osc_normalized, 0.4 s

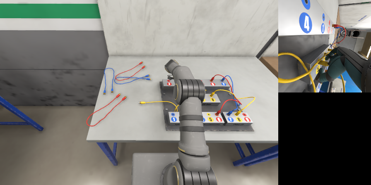R 492 -159 62, -68 -19 -71, 25 -97 2, 20, tips 14 17 91, 14 62 91, 6 36 61. Base. Head 0 50. Camera 17 160 651, 64 0 -77, 0 -100 0

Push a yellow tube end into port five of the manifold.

[0.056, 0.011, 0.095, 0.000, 0.000, 0.000, 0.54, -0.003, 0.010, -0.002, 0.000, 0.000, 0.000, -0.005, 0.006, 0.017, 0.000, 0.000, 0.000, 0.000, 0.000]
